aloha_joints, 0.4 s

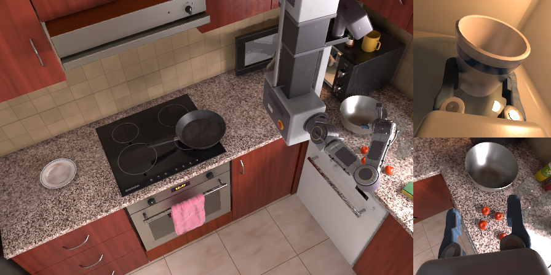R joints 149 89 57 137 53 -28 69, 315 -195 253, 32 69 -65, 94 -14 31, 72. L joints 44 56 115 57 -8 -9 76, 583 449 55, 96 -8 -26, -9 -100 0, 67. Torso joints 590. Base. Camera -674 -1038 1536, 15 62 -77, 95 -31 -6
[0.776, 0.984, 2.000, 0.995, -0.148, -0.154, 1.322, 0.93, 2.599, 1.546, 0.995, 2.396, 0.934, -0.481, 1.198, 1.00, 0.590, 0.000, 0.000, 0.000]

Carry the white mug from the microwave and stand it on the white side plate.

[0.726, 0.964, 2.024, 1.178, -0.244, 0.287, 1.330, 0.80, 2.599, 1.547, 0.995, 2.396, 0.935, -0.482, 1.197, 1.00, 0.590, 0.000, 0.000, 0.000]
